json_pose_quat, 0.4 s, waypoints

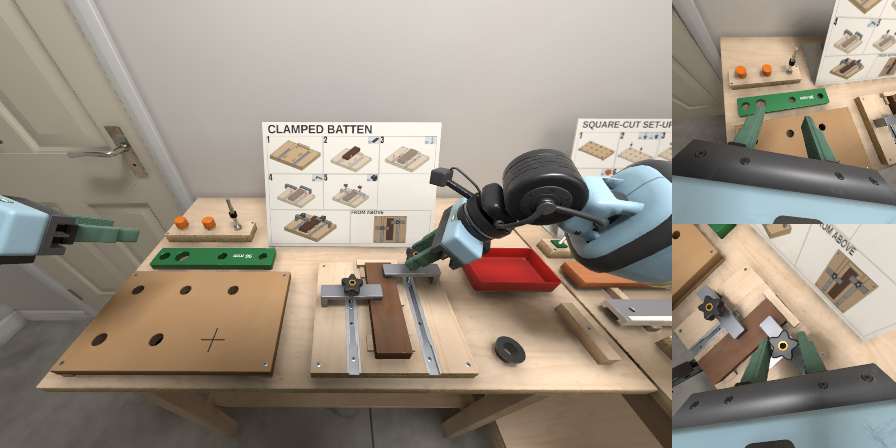R 502 -152 103, 26 43 -86, 87 -50 1, 37. L 477 346 188, 66 -26 -70, -37 -93 0, 52. Base. Head 0 40. Camera 215 0 420, 77 0 -64, 0 -100 0
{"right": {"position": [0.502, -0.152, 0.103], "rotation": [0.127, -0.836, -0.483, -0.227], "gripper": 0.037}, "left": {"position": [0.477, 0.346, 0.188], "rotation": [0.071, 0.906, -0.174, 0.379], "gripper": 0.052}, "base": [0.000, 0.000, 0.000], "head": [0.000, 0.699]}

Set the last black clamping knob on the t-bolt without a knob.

{"right": {"position": [0.502, -0.152, 0.095], "gripper": 0.027}, "left": {"position": [0.477, 0.346, 0.187]}, "head": [-0.001, 0.698]}
